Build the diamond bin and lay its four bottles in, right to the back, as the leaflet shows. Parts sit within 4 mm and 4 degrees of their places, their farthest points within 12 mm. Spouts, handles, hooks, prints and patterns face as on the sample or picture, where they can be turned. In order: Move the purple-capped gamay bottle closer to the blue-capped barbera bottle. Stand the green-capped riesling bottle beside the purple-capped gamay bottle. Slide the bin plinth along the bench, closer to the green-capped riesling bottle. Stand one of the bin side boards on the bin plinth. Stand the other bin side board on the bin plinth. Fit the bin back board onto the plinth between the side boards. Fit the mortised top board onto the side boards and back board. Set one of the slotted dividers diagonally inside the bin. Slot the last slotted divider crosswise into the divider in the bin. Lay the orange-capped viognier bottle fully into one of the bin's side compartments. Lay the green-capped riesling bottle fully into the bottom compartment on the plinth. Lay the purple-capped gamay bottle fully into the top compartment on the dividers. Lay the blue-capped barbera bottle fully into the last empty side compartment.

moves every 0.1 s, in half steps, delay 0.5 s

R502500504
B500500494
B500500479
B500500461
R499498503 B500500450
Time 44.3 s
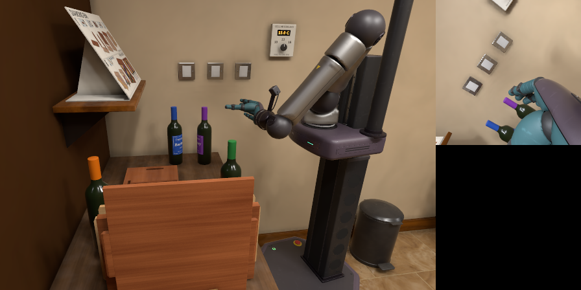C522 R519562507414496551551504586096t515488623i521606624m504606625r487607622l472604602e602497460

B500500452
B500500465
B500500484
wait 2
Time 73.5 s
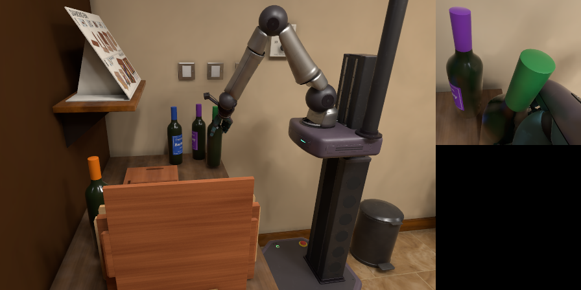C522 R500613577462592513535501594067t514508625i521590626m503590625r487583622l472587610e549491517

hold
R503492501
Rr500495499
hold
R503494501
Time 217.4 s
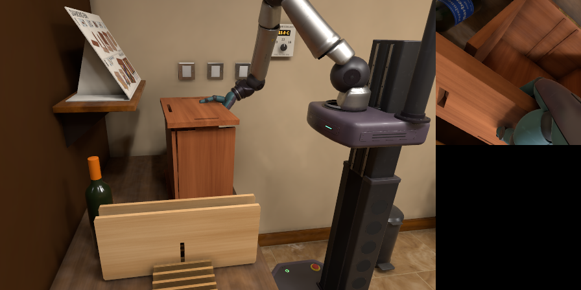C522 R487570532402492481492600498012t515533624i524560625m503560625r487560622l474559609e548468498

R502516499
R501518497
R500496500496500502500t506544477i500485494r501494497
hold
hold
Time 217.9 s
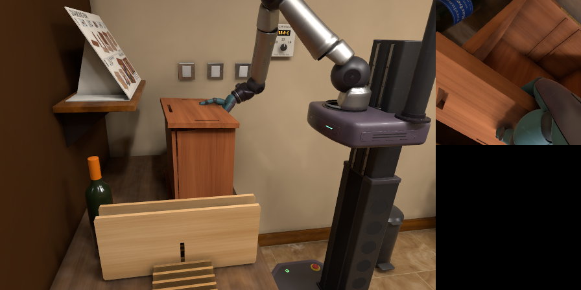C522 R487572532402490481490599498012t515531625i522558625m503558625r488558621l473557608e546471500

hold
hold
hold
R500500500
R500502500
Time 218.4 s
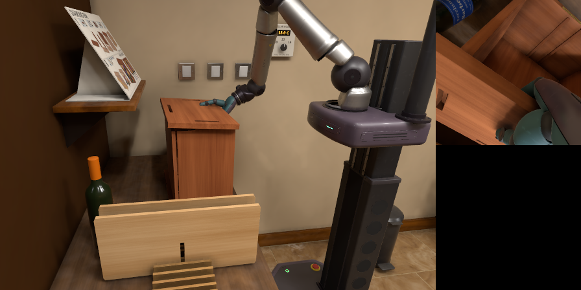C522 R487573532402488481488599497012t515531625i521557625m503558625r488558621l473557608e545472501

R499502498
R498504496
R501504497i498484493r500495498l500496499
R502504499
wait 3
R502496499497500495500
R502486499
R501478497498500492500
R501470497499500489500
R501468497499500489500
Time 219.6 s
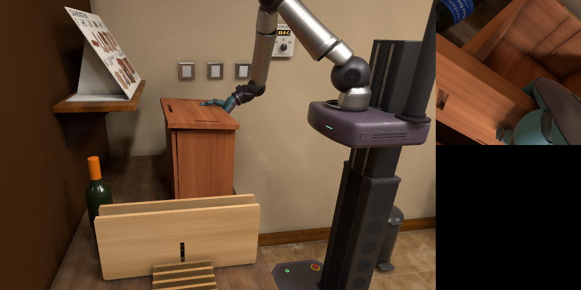C522 R487573532403488482488599497012t515531625i520557625m503558625r487558621l473557608e545472501

R500470500499500489500t506541478i500482492m502485492l501495498
hold
Rt504539479i500479491
R502492499
hold
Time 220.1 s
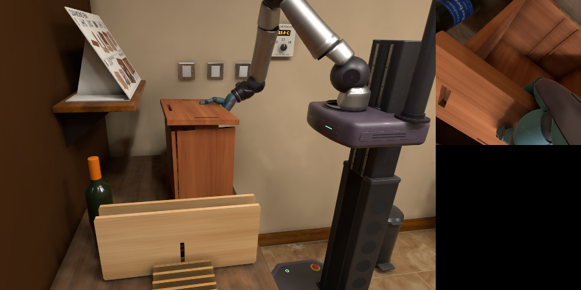C522 R487571532402492482493600498012t515533624i520560625m503559625r487559621l472557608e548469499

hold
R504494498505500504500
R504492498511498508500
R504490498514498511500t502539479i502478491l502496499
R502488499514498511500
R502490499t500538480m500483492
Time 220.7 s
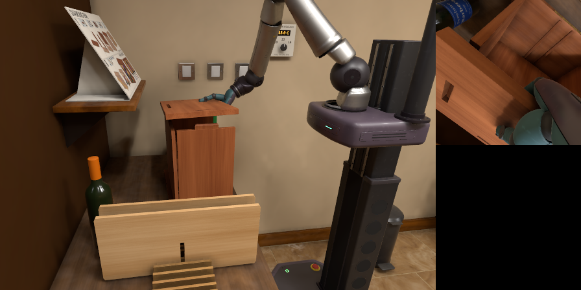C522 R487568532402496482497600498011t517534624i518561625m505560625r487558621l473556608e551465496

Ri502475490
hold
hold
Rt499536480i504474489m501482491l500499500
R504494498499500503500
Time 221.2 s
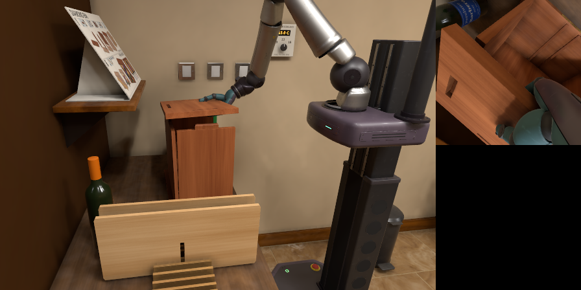C522 R487568532402494480493600506011t518535624i518562625m505560625r487558620l473553607e550466496

hold
R502494499502500504500t497536480m504482491r500497499l499499500
R502492499505500506500
R502492499510500511500
R504490498514498513500t494536480m498483492l500501500
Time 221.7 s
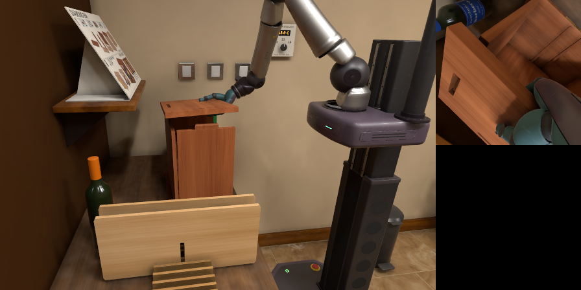C522 R487567532402494480492599508011t518536624i519563626m502560625r487557620l473552607e550466495

R504490498516498514500t494537479i498474489m497483491l500505502
R504490498515500515500
R504492498511500512500t494536480i500472488m500481490l500502501
Rt495535480i502471487
hold
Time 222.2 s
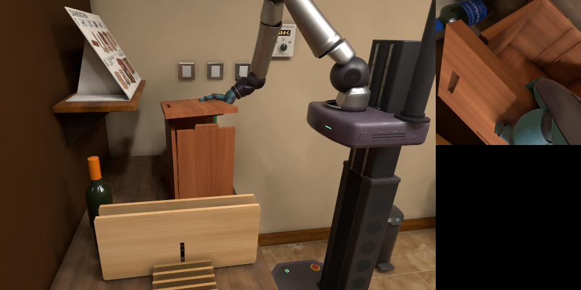C522 R487567532402493479490599511012t520536624i522564626m508561626r487556620l472552607e550466495

hold
Rt502539476i498471488m498484493r501497499
hold
R502490499503500505500
R502492499508500507500
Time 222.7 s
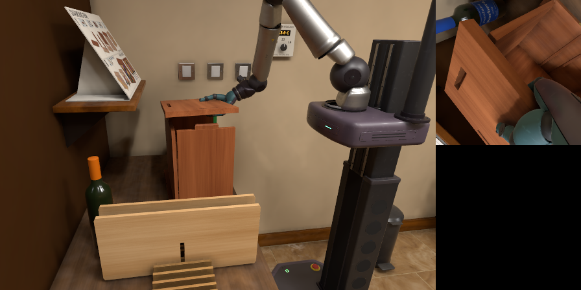C522 R487567531403489478485597518012t519537623i520566626m506562626r487556620l473556609e548467495

R502492499514498511500t499537478
R502492499517496511500e481516490
R502492499517496511500e482516491
R502490499513498511500t497536478e487512493
Re493508499
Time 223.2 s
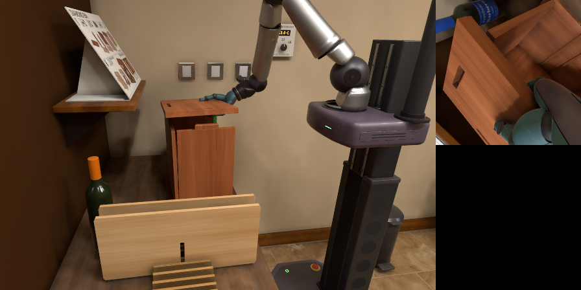C522 R487567531403489477485597518011t522539623i524567626m503561625r488556620l473556609e548467495

hold
Rt495535478r500499500
R505500497502500504500
hold
hold
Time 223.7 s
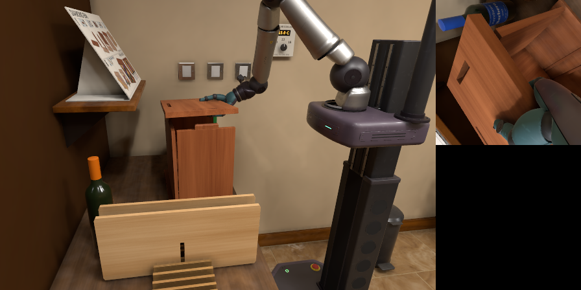C522 R487567531404488474481594527010t524540623i524569626m503560625r488554620l473556609e546469494

R502498499t496538477m502486494r501496499
R502498499498500501500
R502500499497498499500
R504500498494498497500
R504502498494496497500
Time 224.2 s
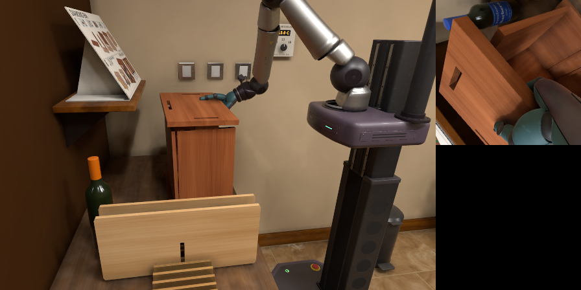C522 R487566531405486474479593528011t522537623i525566626m503560625r488556620l473556609e546470494

R504500498494498497500
hold
R502498499
hold
hold
R502498499499498503500
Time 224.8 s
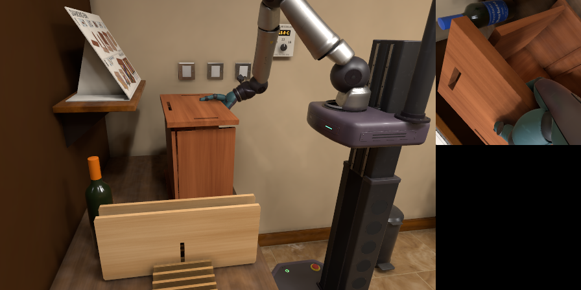C522 R487567531404488473481595525011t522537623i525565626m504560626r488556621l473556609e546469494

R504502498496498502500t495538477r500495498
R503508496494496501500
R503510496
R502510499
R502510499
R502514499
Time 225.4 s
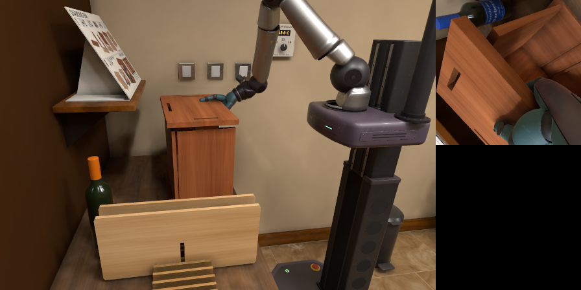C522 R487568531405489472482596524011t522537623i525565626m504561626r488556621l473556609e546470495

R504518498t495540477m501488495r501495498
R500496500496500502500
R502496499498500501500
Ri495475489m500491496r500497499
hold
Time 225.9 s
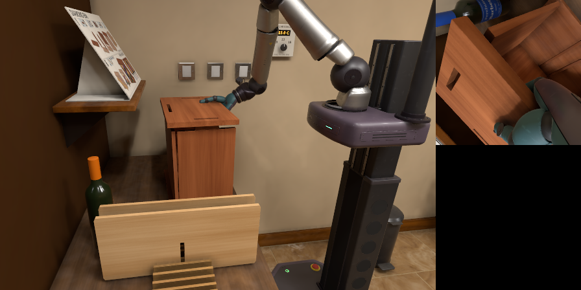C522 R487569531405488471482596521011t521536624i525564626m504559625r488555621l473556609e545471496

hold
Rt498541475i503478491m500488494r501495498
hold
R504500498t498540476
R504502500
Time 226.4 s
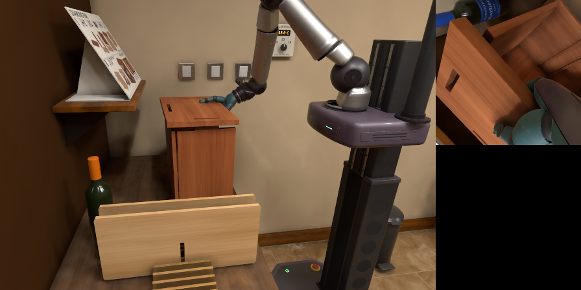C522 R487569531405489472483596520011t520535624i523563626m506559626r488554620l473556609e545471496

R504504498
R503504496
R503506496
R504506500
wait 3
R504498503497500499500
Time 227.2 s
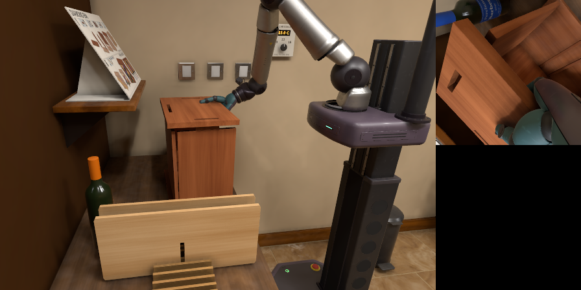C522 R487569530405489472482596521011t518535624i518562625m505560625r488555621l473556609e545471496

R503490505
R504486507497500499500
R502482508
R503484505498500501500
R501488502
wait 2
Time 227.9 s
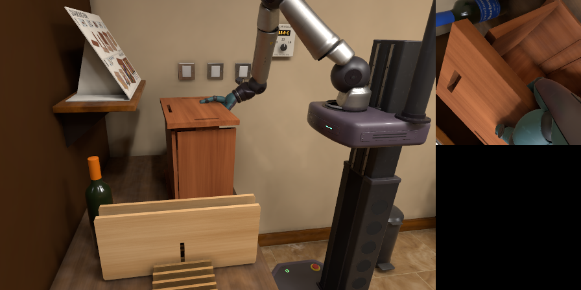C522 R487569530405490472484597520011t518535623i518562625m505560625r488555621l473556609e546470496

hold
hold
R501494502498498501500
R499492503496498500500
hold
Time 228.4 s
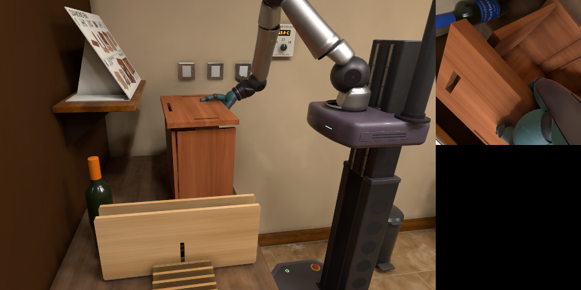C522 R487567531405490472484597519011t518536623i518563625m505561626r488557621l473556609e547469496

Rt499540477r500492496
R503496501
R503496501498500501500
Rt500540477r501493497
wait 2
R504496498494498501500
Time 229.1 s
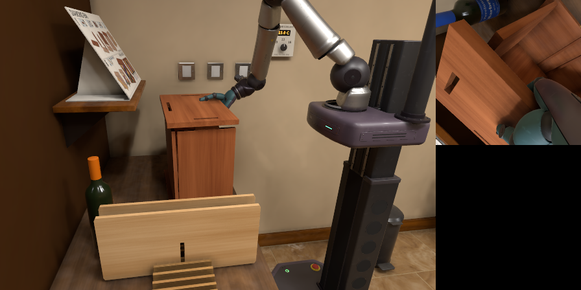C522 R487567532405491471485597518011t517536623i518563625m505561626r487557621l473556609e548468496

R504496498492498502500
R504498498492498502500
hold
R502496499
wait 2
R502496499494500501500t501540477l499500500
R502498499490500498500
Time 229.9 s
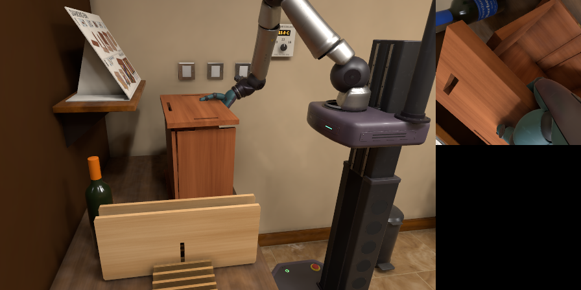C522 R487567532405490470485598515011t517536623i518563625m505561626r486558621l473556609e548468497

hold
hold
Rt502540477i502478491r502492496l499500500
hold
hold
R503496501494500501500t502540477i499481493l499499500
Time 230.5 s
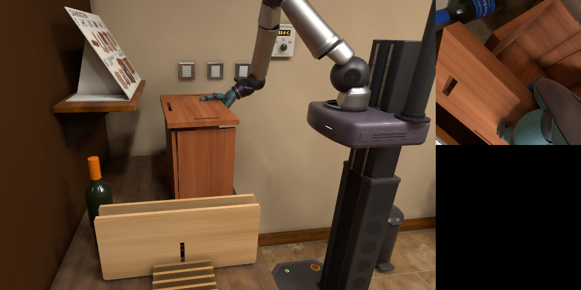C522 R487567532405490471486598512012t516536623i518563625m505561626r486559621l472556609e548468498

hold
R502496499494500501500
R502496499
Rt503540477r501492496l501500500
hold
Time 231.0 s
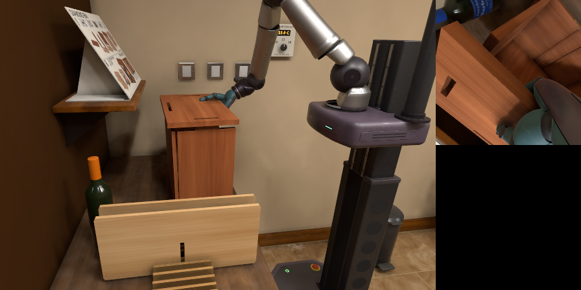C522 R487567532405490471486598511012t517535623i523563626m506561626r487559621l471557609e548468498

hold
R502500499496500502500r501493497l500498499
R502504499496500500500
R504508498494498501500
R504510498493498499500
R504512498
R502512499t504540477l501497500
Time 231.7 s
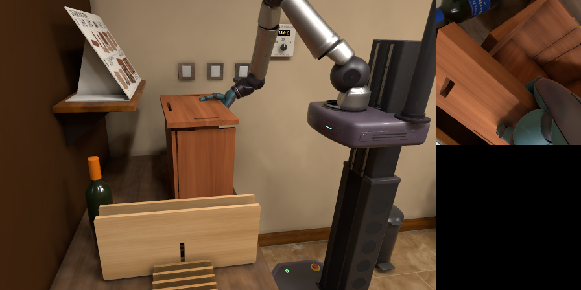C522 R487567532405490471487599508012t517536623i523563626m506562626r487560620l471558610e548468498

R502512499
R502514499
R502516499t504540477m499486494l501500500
R502520499
R502496499498500501500i497484494m499488495
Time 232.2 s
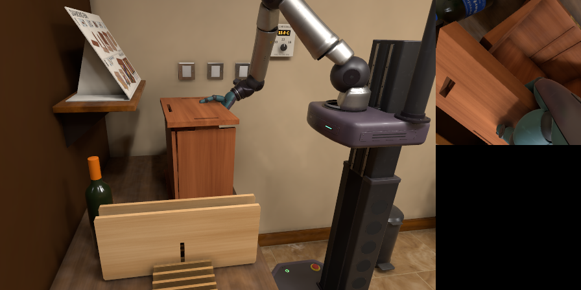C522 R487569532405490471488599505012t517536623i523563626m506562626r487560620l471557609e547470500

hold
Rt504543475i497484494m500488494
Rt504541476i498481493m501486494r500495498l500499499
hold
hold
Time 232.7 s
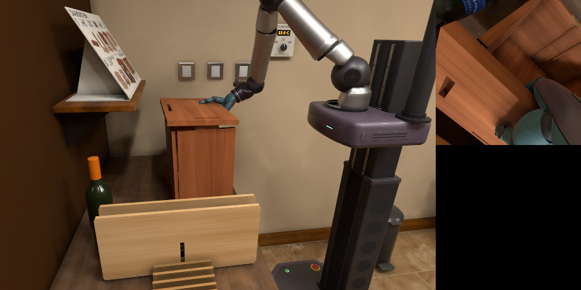C522 R487571532405488471486599505012t518533624i523561625m505559625r487557620l472557610e546472501

R504500498499500498500
R504502498
R503502496
R501504493
R502504495
R504504498t505541476l499498500
hold
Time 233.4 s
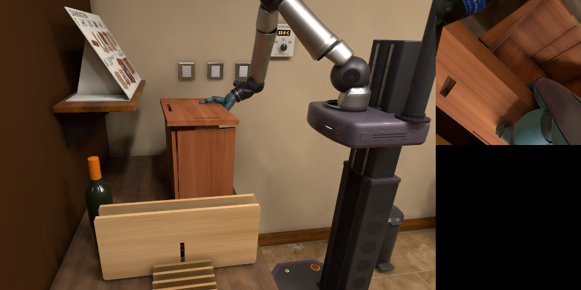C522 R487570532405489471487599505012t518535623i521563626m505561626r486559620l472557609e546471501

R503504501
Rl500501500
hold
hold
R504494500m500486493l502499500
